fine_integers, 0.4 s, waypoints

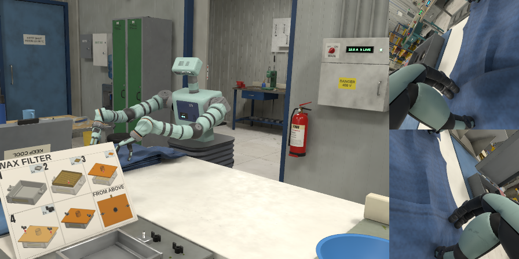R 742 -109 875, 14 -6 -99, 76 65 7, 39, tips 11 14 104, 18 66 105, 3 66 105. L 739 141 872, 15 6 -99, -77 63 -8, 40, tips 13 -13 105, 17 -66 105, 3 -66 105. Base. Camera 1861 1620 1386, -73 -66 -19, -67 74 3
74156,-10870,87467,12502,27096,57,3945,1131,1355,10405,1763,6555,10548,345,6566,10533,73943,14104,87201,-12828,26927,-120,3964,1250,-1349,10473,1716,-6582,10536,309,-6565,10531,0,0,0

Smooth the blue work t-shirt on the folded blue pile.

74304,-10900,87026,12620,27179,-651,4029,1379,1307,10505,1763,6549,10546,349,6571,10529,74067,14129,87019,-12821,27077,754,3942,1264,-1324,10474,1753,-6539,10546,314,-6546,10537,69,-2,0
